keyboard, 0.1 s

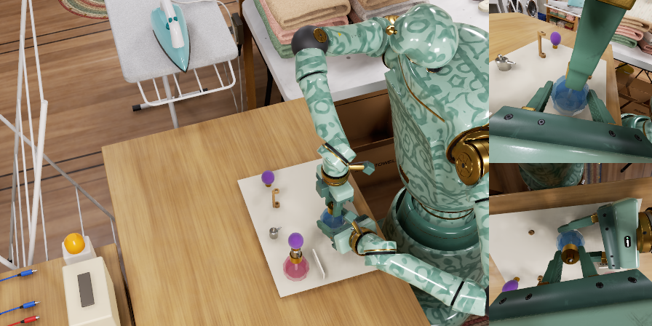R 143 1388 1063, 0 100 0, 40 0 -92, 30. L 144 1441 1064, -46 38 80, 87 0 50, 65. Camera 1479, -5 75 66, 100 6 0

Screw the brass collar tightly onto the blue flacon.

R> a1 e5 x10 L> x10
